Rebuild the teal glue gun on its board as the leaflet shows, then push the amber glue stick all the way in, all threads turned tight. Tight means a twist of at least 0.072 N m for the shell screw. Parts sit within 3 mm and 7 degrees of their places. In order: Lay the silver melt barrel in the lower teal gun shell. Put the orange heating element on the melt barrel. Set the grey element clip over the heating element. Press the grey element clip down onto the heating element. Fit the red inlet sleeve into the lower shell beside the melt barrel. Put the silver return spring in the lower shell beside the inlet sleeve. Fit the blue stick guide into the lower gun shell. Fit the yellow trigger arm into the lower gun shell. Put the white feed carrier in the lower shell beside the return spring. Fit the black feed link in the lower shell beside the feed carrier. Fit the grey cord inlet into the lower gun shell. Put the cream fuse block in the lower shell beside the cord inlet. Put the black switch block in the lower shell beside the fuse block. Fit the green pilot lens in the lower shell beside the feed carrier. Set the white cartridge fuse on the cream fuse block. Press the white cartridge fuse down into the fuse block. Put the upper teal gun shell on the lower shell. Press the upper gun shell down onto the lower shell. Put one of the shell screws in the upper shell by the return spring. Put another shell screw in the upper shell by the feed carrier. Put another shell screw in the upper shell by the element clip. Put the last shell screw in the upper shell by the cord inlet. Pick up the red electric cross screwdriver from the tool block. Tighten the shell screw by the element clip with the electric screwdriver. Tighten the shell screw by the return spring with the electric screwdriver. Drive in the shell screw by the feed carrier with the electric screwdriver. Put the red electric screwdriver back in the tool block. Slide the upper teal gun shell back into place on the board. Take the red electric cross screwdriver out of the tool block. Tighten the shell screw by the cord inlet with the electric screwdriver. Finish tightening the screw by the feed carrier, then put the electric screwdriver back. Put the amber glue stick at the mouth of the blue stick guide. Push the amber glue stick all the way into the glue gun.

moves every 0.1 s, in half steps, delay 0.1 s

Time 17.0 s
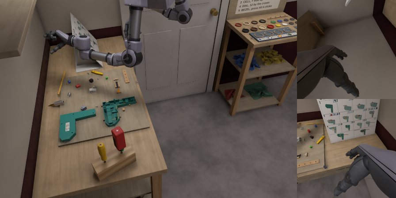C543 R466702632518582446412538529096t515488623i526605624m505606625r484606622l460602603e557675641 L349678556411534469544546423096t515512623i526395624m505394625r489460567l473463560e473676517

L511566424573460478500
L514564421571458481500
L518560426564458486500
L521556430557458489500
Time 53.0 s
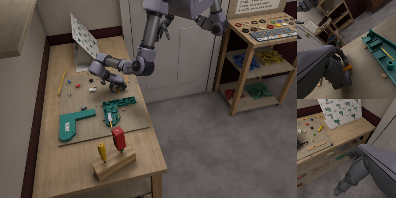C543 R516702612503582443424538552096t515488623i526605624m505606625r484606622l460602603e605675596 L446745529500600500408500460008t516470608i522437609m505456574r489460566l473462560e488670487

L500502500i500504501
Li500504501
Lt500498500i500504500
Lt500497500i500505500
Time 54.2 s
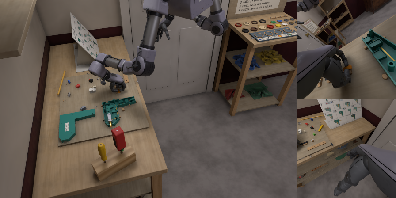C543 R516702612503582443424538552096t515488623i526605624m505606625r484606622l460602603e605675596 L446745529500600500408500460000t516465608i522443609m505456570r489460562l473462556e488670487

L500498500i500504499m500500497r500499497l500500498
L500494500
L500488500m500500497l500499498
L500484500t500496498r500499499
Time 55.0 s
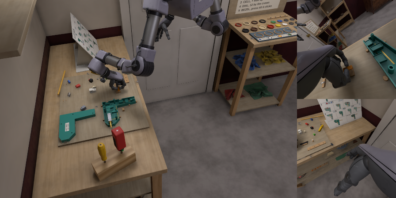C543 R516702612503582443424538552096t515488623i526605624m505606625r484606622l460602603e605675596 L446740529500600500408500460000t515465608i522443610m505456565r488458557l473461553e488668484

hold
L500500500
hold
hold
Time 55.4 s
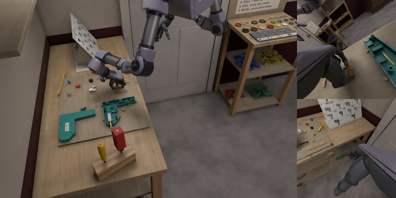C543 R516702612503582443424538552096t515488623i526605624m505606625r484606622l460602603e605675596 L446740529500600500408500460000t515465608i522443610m505455564r488458557l472460552e487668484

L495482467
L491466431498500499500
L487466396496500499500
L487478381497500497500
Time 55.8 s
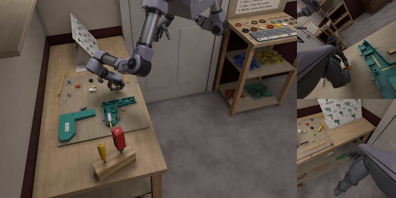C543 R516702612503582443424538552096t515488623i526605624m505606625r484606622l460602603e606675596 L445735519500600499408499460000t515465608i522444610m505455564r488458557l472460552e484661475

L485484368495500496500
L482490370495500496500
L482498370494500498500
L486506373496500499500
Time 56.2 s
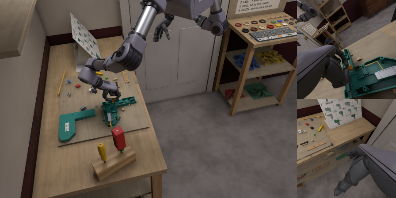C543 R516702612503582443424538552096t515488623i526605624m505606625r484606622l460602603e606675596 L442732491502600495408500460000t515465608i522444610m505455564r488458557l472460552e476639460

L489518397496500499500
L491526424
L496520463
L499506489
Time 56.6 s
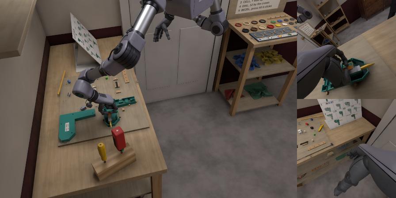C543 R516702612503582443424538552096t515488623i526605624m505606625r484606622l460602603e605675596 L439736471503600494408500460000t515465608i522444610m505455564r488458557l472460552e474636459

L500500500
L500500500498500499500
hold
hold
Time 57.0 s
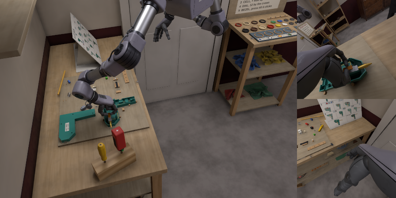C543 R516702612503582443424538552096t515488623i526605624m505606625r484606622l460602603e605675596 L439736470503600493408500460000t515465608i522444610m505455564r488458557l472460552e474637459

hold
hold
L499500502
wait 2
Lt502496499i500505497
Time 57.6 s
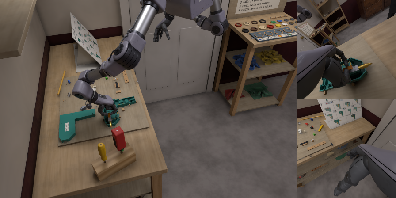C543 R516702612503582443424538552096t515488623i526605624m505606625r484606622l460602603e605675596 L439736470503600493408500460000t515465608i522444610m505455564r488458557l472460552e474637459

hold
hold
L500508500500502500500
L501512498
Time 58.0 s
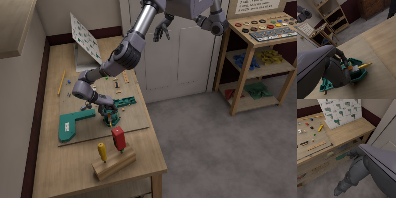C543 R516702612503582443424538552096t515488623i526605624m505606625r484606622l460602603e605675596 L439737470503600492408500460001t516465609i522444609m505455564r488458557l472460552e474637459

L502512499
L501508498
hold
L500502500
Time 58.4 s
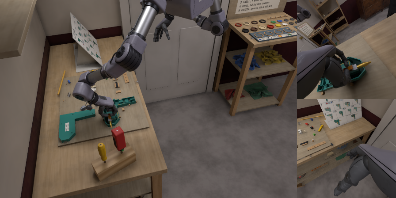C543 R516702612503582443424538552096t515488623i526605624m505606625r484606622l460602603e605675596 L439739470503600493408500461001t516465609i522444609m505455564r488458557l472460552e475640461

hold
hold
Lt501496498i500503499
Lt500499500i500501500
Lt500501500i500499500
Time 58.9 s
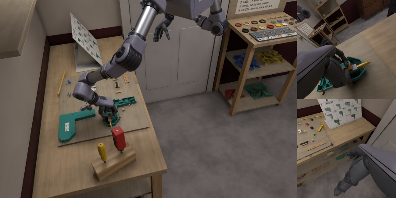C543 R516702612503582443424538552096t515488623i526605624m505606625r484606622l460602603e605675596 L439739470503600493408500461001t516465609i522444609m505455564r488458557l472460552e475640461

hold
Lt500502500i500498500
Lt500504500i500495500m500501504r500501503l500501503
Lt500504500i501494500m500500506r500501505l500501505
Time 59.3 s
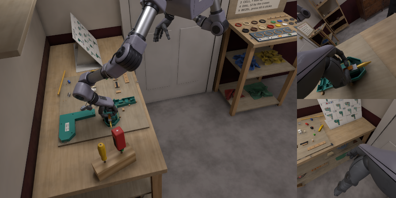C543 R516702612503582443424538552096t515488623i526605624m505606625r484606622l460602603e605675596 L439739470503600493408500461002t516466609i522443609m505455564r488458557l472460552e475640461

Lm500500506r500502506l500502505
Lm500500506r500501505l500501504
hold
Lr500500502l500500502
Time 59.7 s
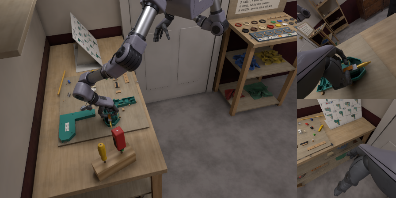C543 R516702612503582443424538552096t515488623i526605624m505606625r484606622l460602603e605675596 L439739470503600492408500461008t516470609i522437609m505456571r489460564l473462558e475640461

Lm500500501
L500498500
L500490500
L500480500
L498466499
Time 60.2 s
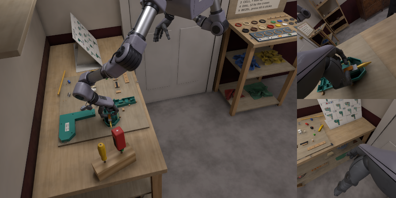C543 R516702612503582443424538552096t515488623i526605624m505606625r484606622l460602603e605675596 L439738470503600493408500461009t516470609i522437609m505456574r489460566l473462560e475639460

L500460500
L500472500
hold
hold
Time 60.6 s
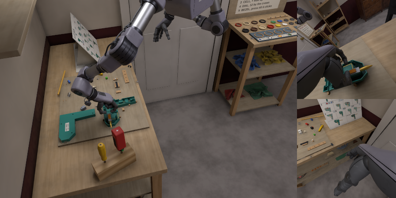C543 R516702612503582443424538552096t515488623i526605624m505606625r484606622l460602603e605675596 L439731470503600492408500461009t516470609i522437609m505456574r489460566l473462560e471629457

hold
hold
Lt499503503i500496506
Lt499514512i501483515
Lt499529515i502468515
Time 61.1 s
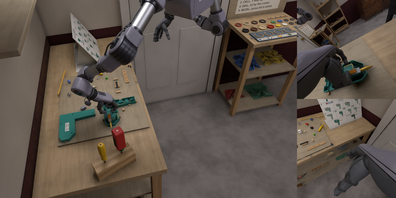C543 R516702612503582443424538552096t515488623i526605624m505606625r484606622l460602603e605675596 L439731470503600492408500461010t515471610i522436611m505456574r489460566l473462560e471629457

Lt501535510i503469508
Lt501526502i502478500
Lt501513498
hold
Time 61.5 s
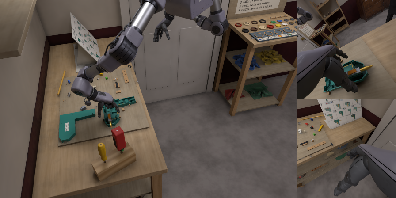C543 R516702612503582443424538552096t515488623i526605624m505606625r484606622l460602603e605675596 L439731470503600493408500461065t515508624i526399626m505456574r489460566l473462560e471629457

hold
Lt500501500
hold
Lt500494501i500501500
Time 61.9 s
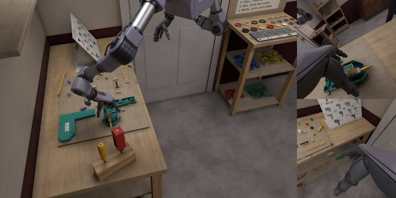C543 R516702612503582443424538552096t515488623i526605624m505606625r484606622l460602603e605675596 L439731470503600493408500461071t515512623i526397625m505456574r489460566l473462560e471629457

L505488525504504501500t500490501i500504500
L513476556508508502500t500489501i500507500
L522472588513512506500t499490500i499507499
L530478611518514510500t500490500
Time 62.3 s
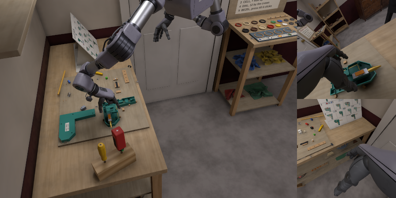C543 R516702612503582443424538552096t515488623i526605624m505606625r484606622l460602603e605675596 L441728478501600496406500465056t515501624i525405627m505456574r489460566l473462560e469624456

L533484620521512514500t500489500i500506499
L535488623522508517500t500489500i499508500
L533492620523506519500t500489500i499510500
L534496625525504522500t500489500i499510500
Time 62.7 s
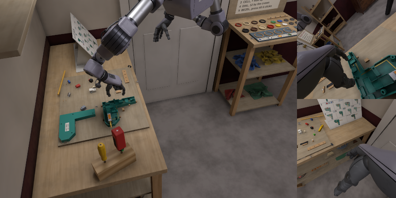C543 R516702612503582443424538552096t515488623i526605624m505606625r484606622l460602603e605675596 L447725504490599510404493472037t515488624i524414626m505456574r489460566l473462560e465617455

L535500623526498526500t500491500i499510500
L535502623525494528500t500494500i499511500
L533502620524490530500t500502500i500503500
L531504613523488530500t500503500i500501500
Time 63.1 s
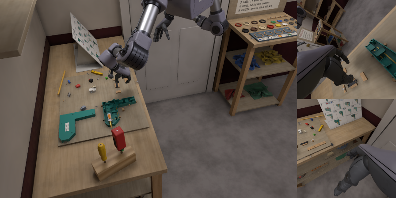C543 R516702612503582443424538552096t515488623i526605624m505606625r484606622l460602603e605675596 L454724531471592527407480468021t515478624i523428626m505456574r489460566l473462560e482634454

L528506602519486528500t500499500i500502500
L528510602517482528500t500498500
L527518591515482525500t500499500i500501500
L523524578513482520500t500498500i500501500
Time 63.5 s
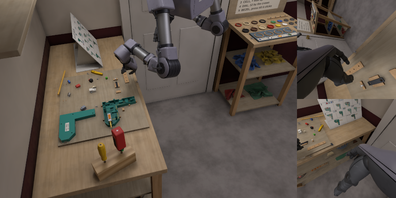C543 R516702612503582443424538552096t515488623i526605624m505606625r484606622l460602603e605675596 L459726554450579535417467454021t515479624i523429626m505456574r489460566l473462560e518664474

L515520548507488512500t500496499i500504499l500500499
Lt500499500i500501500
L499502502l500500501
Lt500501500l500500501
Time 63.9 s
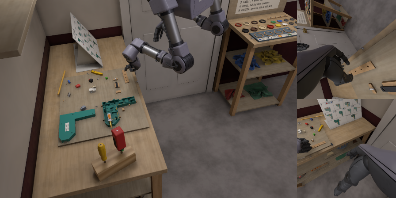C543 R516702612503582443424538552096t515488623i526605624m505606625r484606622l460602603e605675596 L461729563441573534423463447018t515477624i522431625m505456574r489460566l473462559e537671495

hold
B502496503
B508488509
B516477518
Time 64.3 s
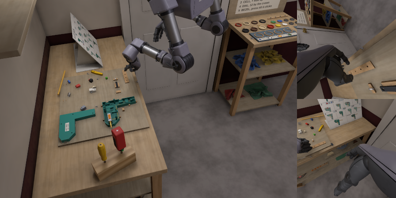C543 R516702613503582443423538551096t515488623i526605624m505606625r484606622l460602603e605675596 L461729563441574534424463447019t515477624i522430626m505456574r489460566l473462560e537671495

B523467526
B530459533
B533454536
B536451539
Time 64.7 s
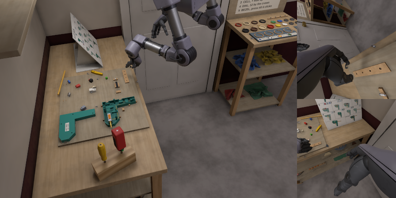C543 R513702628508582444419538545096t515488623i526605624m505606625r484606622l460602603e603675616 L462729574439574529428464441019t515477624i522430626m505456574r489460566l473462560e543671511

B537449541
B536450540
B532455536
B528461531
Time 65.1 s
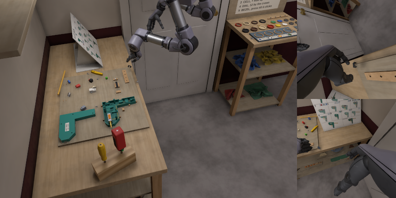C543 R506702650515582445415538535096t515488623i526605624m505606625r484606622l460602603e597675649 L462729591436573521436464433019t515477624i522430626m505456574r489460566l473462560e550671537

B522470524
B515479517
B507490509
hold
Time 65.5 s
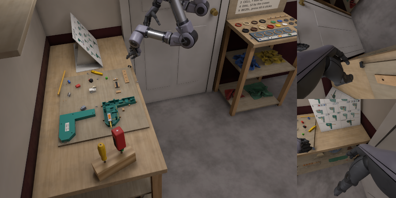C543 R500702662518582446412538529096t515488623i526605624m505606625r484606622l460602603e591675670 L461729600434573517441463428019t515477624i522430626m505456574r489460566l473462560e552671554

hold
hold
hold
hold
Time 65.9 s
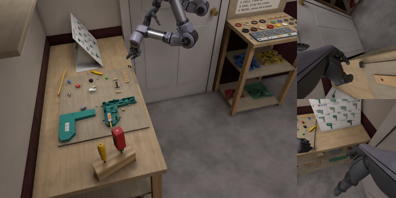C543 R501702661518582446412538529096t515488623i526605624m505606625r484606622l460602603e591675670 L461729599434574517441463428019t515477624i522430626m505456574r489460566l473462560e552671554

L498530499
L498554499
L501542498
L501514498
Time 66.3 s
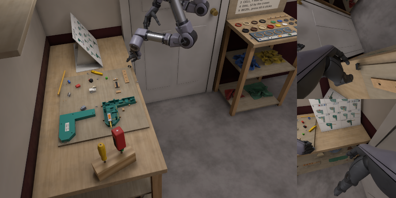C543 R501702662518582446412538529096t515488623i526605624m505606625r484606622l460602603e591675670 L461736599434574517440464428019t515477624i522430626m505456574r489460566l473462560e551672555

hold
L500500500
Lt500499500i500502500
L502504501495504497500
L501510503488510493500t500494499i499506498m500500498r500500498l500500498
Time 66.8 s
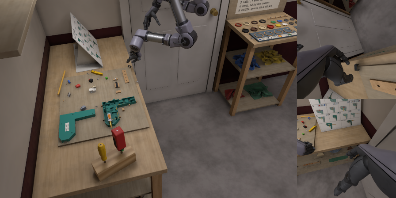C543 R501702662518582446412538529096t515488623i526605624m505606625r484606622l460602603e591675670 L461736599434574517441463428018t515477624i522431626m505456574r489460566l473462560e551672555

L500512504485514490500t500498500i500501500m500500501r500500501l500500499
L498512503486514491500t500498500i500502500m500501500r500499500
L494520498492508495500t500502501i500498501m500500501r500500501l500500501
L493528493
